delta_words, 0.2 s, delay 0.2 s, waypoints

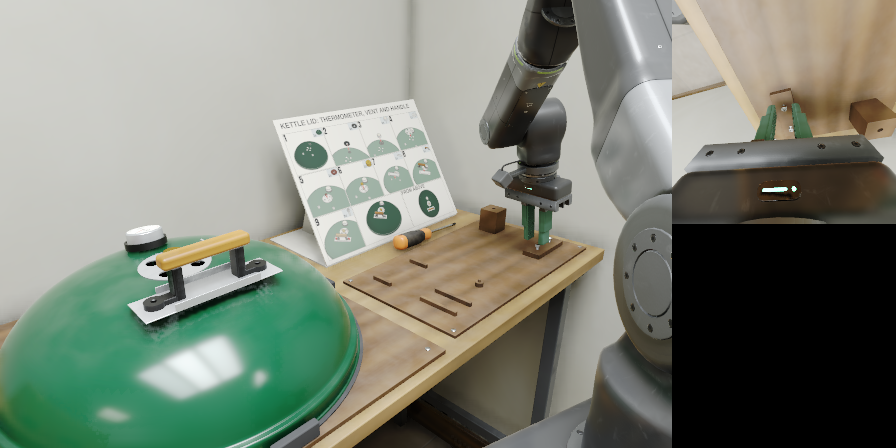R 379 368 872, 13 99 8, -53 1 85, 22. Camera 410, -1 36 93, 100 2 0

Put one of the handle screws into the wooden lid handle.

R down 12
